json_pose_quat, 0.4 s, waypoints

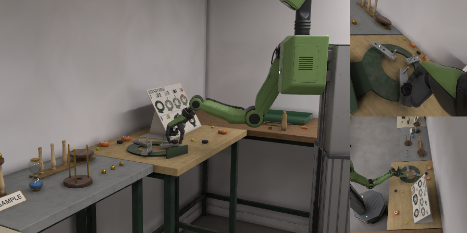R 599 -200 37, 0 0 -100, 99 -14 0, 23, tips 13 20 125, 16 72 126, 7 44 69, -10 42 62. Base. Camera 377 1797 537, 11 -98 -18, -99 -11 1
{"arm": {"position": [0.599, -0.200, 0.037], "rotation": [0.001, -0.754, -0.657, 0.000], "gripper": 0.023, "thumb": [0.013, 0.020, 0.125], "index": [0.016, 0.072, 0.126], "middle": [0.007, 0.044, 0.069], "ring": [-0.010, 0.042, 0.062]}, "base": [0.000, 0.000, 0.000]}

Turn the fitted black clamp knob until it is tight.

{"arm": {"position": [0.600, -0.201, 0.037], "rotation": [0.000, -0.757, -0.654, 0.000], "gripper": 0.006, "thumb": [-0.002, 0.034, 0.124], "index": [0.031, 0.059, 0.124], "middle": [0.007, 0.044, 0.068]}}
